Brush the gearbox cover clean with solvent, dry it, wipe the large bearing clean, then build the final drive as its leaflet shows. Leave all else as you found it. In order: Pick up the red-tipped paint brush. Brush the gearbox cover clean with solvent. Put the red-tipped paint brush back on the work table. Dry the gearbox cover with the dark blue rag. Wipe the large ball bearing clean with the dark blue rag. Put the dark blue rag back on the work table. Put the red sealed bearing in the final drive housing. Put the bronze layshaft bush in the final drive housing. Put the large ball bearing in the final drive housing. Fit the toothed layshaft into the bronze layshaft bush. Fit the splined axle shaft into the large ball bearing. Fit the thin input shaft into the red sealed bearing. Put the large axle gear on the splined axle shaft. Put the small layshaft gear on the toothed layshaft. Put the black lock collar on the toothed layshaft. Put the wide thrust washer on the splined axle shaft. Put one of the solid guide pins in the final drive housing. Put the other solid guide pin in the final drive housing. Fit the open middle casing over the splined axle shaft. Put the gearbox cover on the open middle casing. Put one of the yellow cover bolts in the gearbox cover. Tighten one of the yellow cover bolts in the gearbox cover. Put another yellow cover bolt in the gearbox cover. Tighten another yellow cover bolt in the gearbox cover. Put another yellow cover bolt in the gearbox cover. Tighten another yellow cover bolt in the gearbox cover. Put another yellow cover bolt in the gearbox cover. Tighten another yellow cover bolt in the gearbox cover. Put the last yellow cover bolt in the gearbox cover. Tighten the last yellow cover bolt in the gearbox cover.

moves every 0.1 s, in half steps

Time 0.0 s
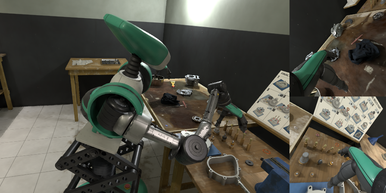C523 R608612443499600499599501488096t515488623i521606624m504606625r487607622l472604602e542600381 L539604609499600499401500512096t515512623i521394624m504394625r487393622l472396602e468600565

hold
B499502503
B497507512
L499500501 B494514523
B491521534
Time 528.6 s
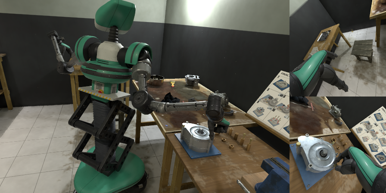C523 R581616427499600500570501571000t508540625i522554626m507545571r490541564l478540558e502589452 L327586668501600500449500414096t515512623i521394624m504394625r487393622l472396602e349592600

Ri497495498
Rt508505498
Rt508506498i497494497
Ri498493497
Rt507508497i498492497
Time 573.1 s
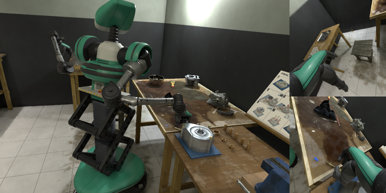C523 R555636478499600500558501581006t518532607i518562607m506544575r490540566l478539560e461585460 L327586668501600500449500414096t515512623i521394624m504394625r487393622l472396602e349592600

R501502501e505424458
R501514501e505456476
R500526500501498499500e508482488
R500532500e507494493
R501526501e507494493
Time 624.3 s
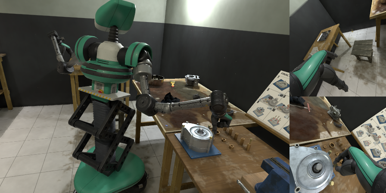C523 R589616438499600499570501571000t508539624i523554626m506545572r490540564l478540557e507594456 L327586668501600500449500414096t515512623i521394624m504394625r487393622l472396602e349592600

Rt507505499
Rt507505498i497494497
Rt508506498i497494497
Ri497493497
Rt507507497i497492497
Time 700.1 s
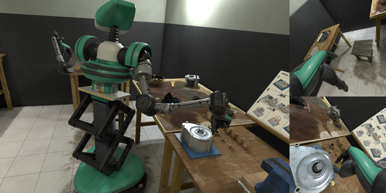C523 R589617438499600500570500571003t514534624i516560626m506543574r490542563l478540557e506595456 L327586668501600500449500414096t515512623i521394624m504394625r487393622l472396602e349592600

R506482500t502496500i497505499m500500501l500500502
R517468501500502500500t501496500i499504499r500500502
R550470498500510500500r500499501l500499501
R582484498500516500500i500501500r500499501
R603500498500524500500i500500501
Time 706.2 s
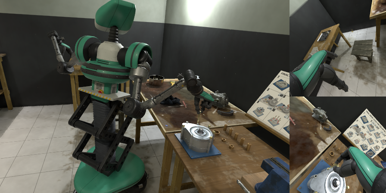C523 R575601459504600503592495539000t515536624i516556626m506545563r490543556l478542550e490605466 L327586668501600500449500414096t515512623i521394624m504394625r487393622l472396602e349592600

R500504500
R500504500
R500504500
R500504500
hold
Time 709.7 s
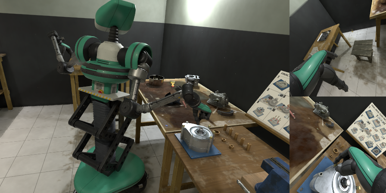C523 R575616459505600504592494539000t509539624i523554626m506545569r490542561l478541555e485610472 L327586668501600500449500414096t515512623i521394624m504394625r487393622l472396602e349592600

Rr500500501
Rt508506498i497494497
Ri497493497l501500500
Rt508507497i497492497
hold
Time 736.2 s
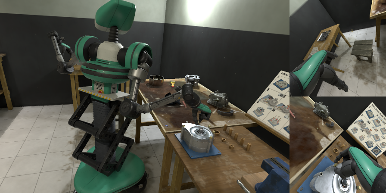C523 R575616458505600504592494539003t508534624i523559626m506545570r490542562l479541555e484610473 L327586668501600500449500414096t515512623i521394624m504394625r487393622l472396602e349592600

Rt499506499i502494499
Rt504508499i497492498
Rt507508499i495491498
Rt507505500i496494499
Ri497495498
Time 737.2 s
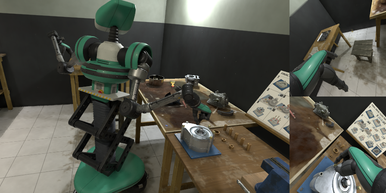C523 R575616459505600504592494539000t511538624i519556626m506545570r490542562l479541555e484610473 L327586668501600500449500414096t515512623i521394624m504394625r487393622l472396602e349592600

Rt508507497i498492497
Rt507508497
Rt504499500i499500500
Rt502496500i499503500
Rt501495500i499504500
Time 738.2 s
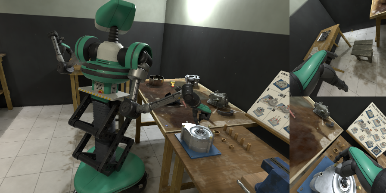C523 R575617458505600504592494539001t506535624i526558626m506545570r490542562l479541555e484610473 L327586668501600500449500414096t515512623i521394624m504394625r487393622l472396602e349592600

Rt502507499i498493498
Rt506509499i495491498
Rt508506500i496494499
hold
Rt507504499
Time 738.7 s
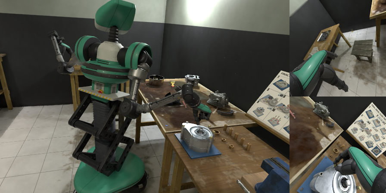C523 R575616459505600504592494539000t508540624i523554626m506545570r490542562l479541555e484610473 L327586668501600500449500414096t515512623i521394624m504394625r487393622l472396602e349592600

Rt507505498i497494497
Rt508505498
Ri497494497
Rt508506497i497493497
Rt508507497i497492497
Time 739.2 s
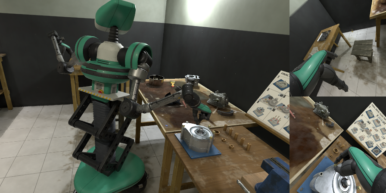C523 R575616459505600504592494539000t511538624i519556626m506545570r490542562l479541555e484610473 L327586668501600500449500414096t515512623i521394624m504394625r487393622l472396602e349592600

hold
Rt503500500i498500500
Rt502498500i499502500
Rt502496500i499504500
Rt500496500i501503500
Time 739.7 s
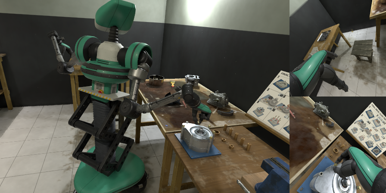C523 R575616458505600504592494539003t516534624i516559626m506545570r490542562l479541555e484610473 L327586668501600500449500414096t515512623i521394624m504394625r487393622l472396602e349592600

Rt495498500i505501500
R500500500t491502500i509498500
Rt490505500i510496500
Rt494506500i506495499
Rt500507500i500494499
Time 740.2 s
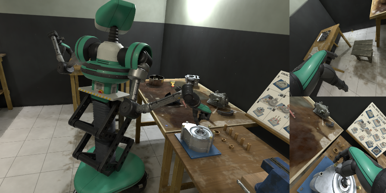C523 R575617458505600504592494539000t505536624i527557626m506545570r490542562l479541555e484610473 L327586668501600500449500414096t515512623i521394624m504394625r487393622l472396602e349592600

Rt505508499i496492498
Rt507508499i495491498
Rt507504499i496494498
hold
Rt507504499
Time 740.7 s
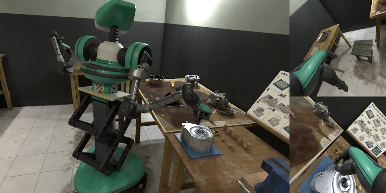C523 R575617459505600504592494539000t508539624i522554626m506545570r490542562l479541555e484610473 L327586668501600500449500414096t515512623i521394624m504394625r487393622l472396602e349592600

Rt507505498i497494497
Rt508506498
Ri497493497
Rt507507497i497492497
Rt507508497
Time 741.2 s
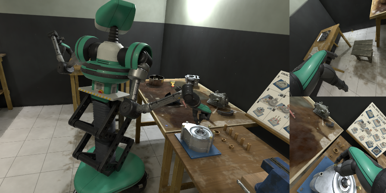C523 R575617459505600504592494539000t512537624i518557626m506545570r490542562l479541555e484610473 L327586668501600500449500414096t515512623i521394624m504394625r487393622l472396602e349592600

hold
Rt503499500i500501500
Rt502496500i499504500
Rt501496500i500504500
Rt497497500i503502500
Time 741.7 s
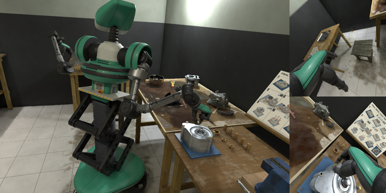C523 R575617458505600504592494539004t516534624i516560626m506545570r490542562l479541555e484610473 L327586668501600500449500414096t515512623i521394624m504394625r487393622l472396602e349592600

Rt492500500i507500500
Rt490504500i510496500
Rt491505500i508495500
Rt498506499i503494499
Rt504508499i498493498
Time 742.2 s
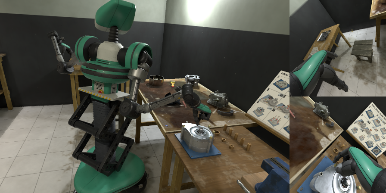C523 R575617458505600504592494539000t505537624i527556626m506545570r490542562l479541555e484610473 L327586668501600500449500414096t515512623i521394624m504394625r487393622l472396602e349592600

Rt507509499i495491498
Rt508505500i496494499
hold
Rt507504499i497495498
Rt507505498
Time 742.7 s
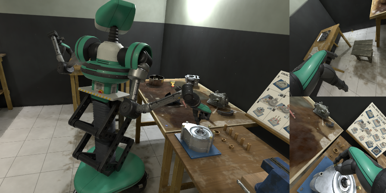C523 R575616459505600504592494539000t509539624i523554626m506545570r490542562l479541555e484610473 L327586668501600500449500414096t515512623i521394624m504394625r487393622l472396602e349592600

Rt507505498i496494497
Rt508506498
Ri497493497
Rt507508497i498492497
Rt507508497
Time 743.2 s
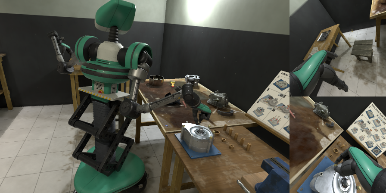C523 R575616459505600504592494539000t513537624i517557626m506545570r490542562l479541555e484610473 L327586668501600500449500414096t515512623i521394624m504394625r487393622l472396602e349592600

Rt504499500i499500500
Rt503497500i499503500
Rt501496500i499504500
Rt498497499i501503499
Rt494499500i506501500
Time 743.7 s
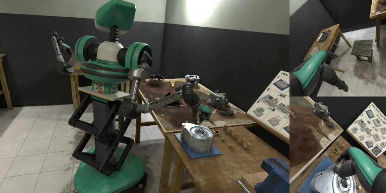C523 R575617458505600504592494539005t516533624i516560626m506545570r490542562l479541555e484610473 L327586668501600500449500414096t515512623i521394624m504394625r487393622l472396602e349592600

Rt490502500i509498500
Rt490505500i509495500
Rt495506500i505494500
Rt502507499i500493499
Rt507508499i496491498
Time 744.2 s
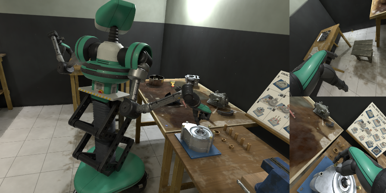C523 R575617458505600504592494539000t506539624i526554626m506545570r490542562l479541555e484610473 L327586668501600500449500414096t515512623i521394624m504394625r487393622l472396602e349592600

Rt507508499i495491498
Rt506504499i496495498
Rt507504499
hold
Rt507505498i497494497
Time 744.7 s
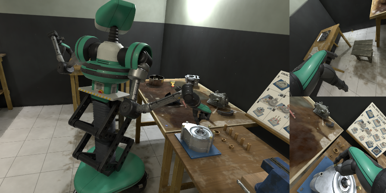C523 R575617459505600504592494539000t509539624i522554626m506545570r490542562l479541555e484610473 L327586668501600500449500414096t515512623i521394624m504394625r487393622l472396602e349592600

Rt508506498
Ri497493497
Rt507507497i497492497
Rt507508497
hold
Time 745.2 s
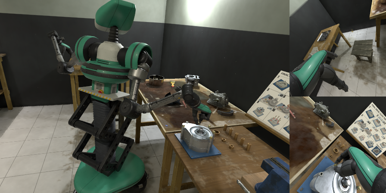C523 R575617459505600504592494539000t513537624i517557626m506545570r490542562l479541555e484610473 L327586668501600500449500414096t515512623i521394624m504394625r487393622l472396602e349592600

Rt503498500i499501500
Rt502495500i499504500
R500500500t501496500i500504500
Rt496498500i504502500
Rt491501500i508499500
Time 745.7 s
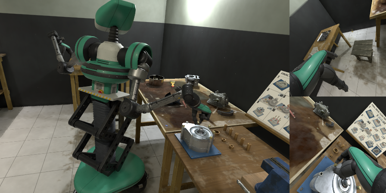C523 R575617458505600504592494539005t515533624i517561626m506545570r490542562l479541555e484610473 L327586668501600500449500414096t515512623i521394624m504394625r487393622l472396602e349592600

Rt490504500i510496500
Rt493506500i507495500
Rt499507500i502494499
Rt505508499i497492498
Rt507508499i495491498
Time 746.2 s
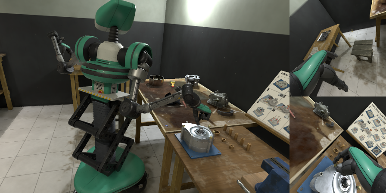C523 R575617459505600504592494539000t507540624i525553625m506545570r490542562l479541555e484610473 L327586668501600500449500414096t515512623i521394624m504394625r487393622l472396602e349592600

Rt507504499i496494498
Rt507504499i497495498
Ri497495498
Rt507505499
Rt508506498i497494497
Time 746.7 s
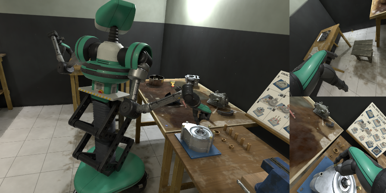C523 R575617459505600504592494539000t509539624i521555626m506545570r490542562l479541555e484610473 L327586668501600500449500414096t515512623i521394624m504394625r487393622l472396602e349592600

Ri497493497
Rt508507497i497493497
Ri498492497
Rt507508497
Rt504499500i499500500
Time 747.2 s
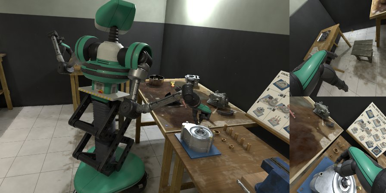C523 R575617459505600504592494539000t514538624i517556626m506545570r490542562l479541555e484610473 L327586668501600500449500414096t515512623i521394624m504394625r487393622l472396602e349592600

Rt502495500i499505500
Rt500493500i499507500
Rt497495500i502504500
R500500500t493499500i506501500
Rt489503500i509497500
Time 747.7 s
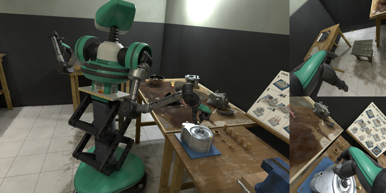C523 R575617458505600504592494539006t513532624i519560626m506545570r490542562l479541555e484610473 L327586668501600500449500414096t515512623i521394624m504394625r487393622l472396602e349592600

Rt490506500i508495500
Rt496507500i504494500
Rt503508500i499493499
Rt507508499i495491498
Rt508505499
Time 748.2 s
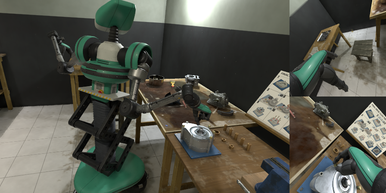C523 R575617459505600504592494539000t507541624i524553626m506545570r490542562l479541555e484610473 L327586668501600500449500414096t515512623i521394624m504394625r487393622l472396602e349592600

Ri497495498
Rt507504499i498495498
Rt507505499i497495498
Rt508505498
Ri497494497
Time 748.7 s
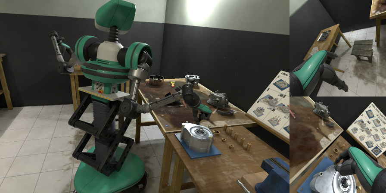C523 R575617459505600504592494539000t512541624i521553625m506545570r490542562l479541555e484610473 L327586668501600500449500414096t515512623i521394624m504394625r487393622l472396602e349592600

Rt505504498i497496498
Rt505505498
Rt505505498
Rt502497501i498503501
Rt501495501i499505501
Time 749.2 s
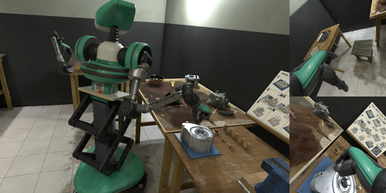C523 R575617459505600504592494539000t516539623i517555626m506545570r490542562l479541555e484610473 L327586668501600500449500414096t515512623i521394624m504394625r487393622l472396602e349592600

Rt501493500i499506500
Rt499494500i501505500
Rt495497500i505502500
Rt490502500i508499500
Rt489505500i509495500
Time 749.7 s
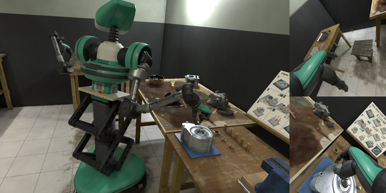C523 R575617458505600504592494539005t511533624i521560626m506545570r490542562l479541555e484610473 L327586668501600500449500414096t515512623i521394624m504394625r487393622l472396602e349592600

Rt494506500i506494500
Rt500507500i500493499
Rt505508499i496492498
Rt507508499i495492498
Rt508505499i497494498
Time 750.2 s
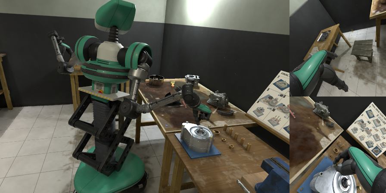C523 R575617459505600504592494539000t507540624i524554626m506545570r490542562l479541555e484610473 L327586668501600500449500414096t515512623i521394624m504394625r487393622l472396602e349592600

Ri497494498
hold
Rt507505498i497494497
Rt505504498i497497498
Rt506504498
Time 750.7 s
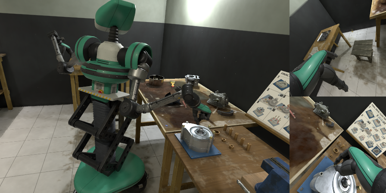C523 R575617459505600504592494539000t512541623i520553625m506545570r490542562l479541555e484610473 L327586668501600500449500414096t515512623i521394624m504394625r487393622l472396602e349592600

Rt506504498i497496498
Rt506505498
hold
Rt501496501i499503501
Rt500493501i499506501
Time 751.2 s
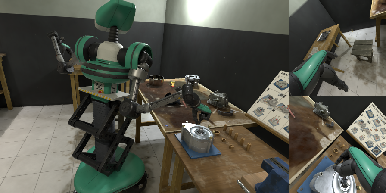C523 R575617458505600504592494539000t517539623i516555625m506545570r490542562l479541555e484610473 L327586668501600500449500414096t515512623i521394624m504394625r487393622l472396602e349592600

Rt499493500i499506500
Rt496495500i503504500
Rt492500500i507501500
Rt490504500i510497500
Rt491505500i508495500
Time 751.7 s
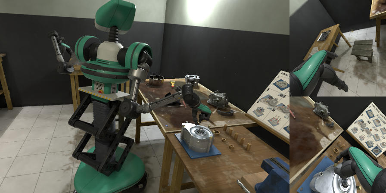C523 R575617458505600504592494539004t509534624i523560626m506545570r490542562l479541555e484610473 L327586668501600500449500414096t515512623i521394624m504394625r487393622l472396602e349592600

Rt498506500i503494500
Rt504508500i498492499
Rt507509499i495491498
Rt508505499i496494498
hold
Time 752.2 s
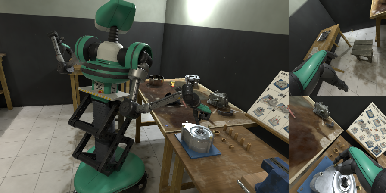C523 R575617459505600504592494539000t508540624i524554626m506545570r490542562l479541555e484610473 L327586668501600500449500414096t515512623i521394624m504394625r487393622l472396602e349592600

Ri497495498
Rt507505498
Ri497497498
Rt505504498i497497498
Rt506504498i497496498
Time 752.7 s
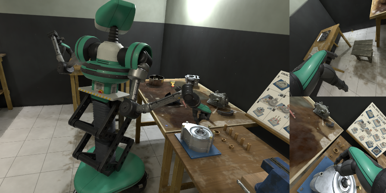C523 R575617459505600504592494539000t512540623i519553625m506545570r490542562l479541555e484610473 L327586668501600500449500414096t515512623i521394624m504394625r487393622l472396602e349592600

Rt506505498
hold
Rt502497501i499503501
Rt501494501i499505501
Rt500493500i498507500
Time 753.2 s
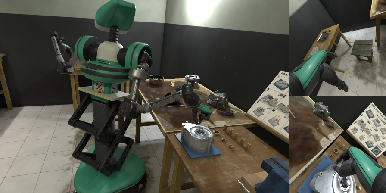C523 R575617458505600504592494539000t517537624i516557626m506545570r490542562l479541555e484610473 L327586668501600500449500414096t515512623i521394624m504394625r487393622l472396602e349592600

Rt498495500i501505500
Rt493498500i505502500
R500500500t490502500i509498500
Rt490505500i509495500
Rt495506500i505494500
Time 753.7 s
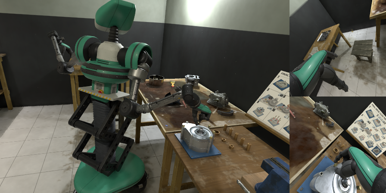C523 R575617458505600504592494539002t507534624i525559626m506545570r490542562l479541555e484610473 L327586668501600500449500414096t515512623i521394624m504394625r487393622l472396602e349592600

Rt501507500i499493499
Rt506509499i496491498
Rt507508499i495491498
Rt508504499i497494498
Ri498496498
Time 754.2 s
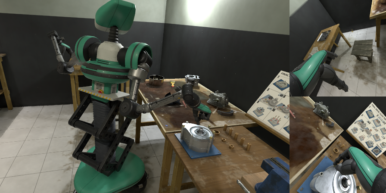C523 R575617459505600504592494539000t509543623i522550625m506545570r490542562l479541555e484610473 L327586668501600500449500414096t515512623i521394624m504394625r487393622l472396602e349592600

Ri498499498
Rt506503499
Rt505504498i497497498
Rt504504498i497497499
Rt504504498
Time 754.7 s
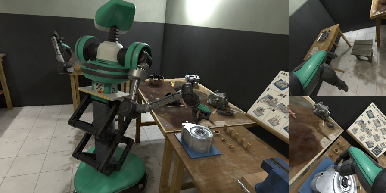C523 R575617459505600504592494539000t515540623i519552624m506545570r490542562l479541555e484610473 L327586668501600499449500414096t515512623i521394624m504394625r487393622l472396602e349592600

Rt503505498
Rt502505498
Rt498495501i498505501
Rt498492501i498508501
Rt497493500i499507500
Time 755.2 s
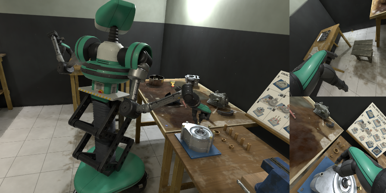C523 R575617459505600504592494539001t517536624i516558626m506545570r490542562l479541555e484610473 L327586668501600500449500414096t515512623i521394624m504394625r487393622l472396602e349592600

Rt495497500i504502500
Rt491501500i508499500
Rt489504500i509496500
Rt492506500i506495500
Rt499507499i502494499
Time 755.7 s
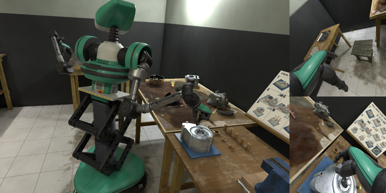C523 R575617458505600504592494539000t505536624i526557626m506545570r490542562l479541555e484610473 L327586668501600500449500414096t515512623i521394624m504394625r487393622l472396602e349592600

Rt505508499i498492498
Rt507508499i495491498
Rt507505500i496494499
hold
Rt505503499i498497498
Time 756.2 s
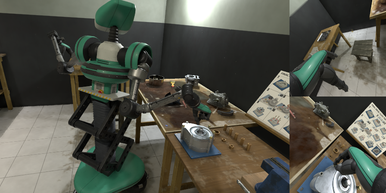C523 R575616459505600504592494539000t511542624i522551626m506545570r490542562l479541555e484610473 L327586668501600500449500414096t515512623i521394624m504394625r487393622l472396602e349592600

Rt505503498
Rt505503498i497497498
Rt506504498i497496498
Ri497496498
Rt505505498
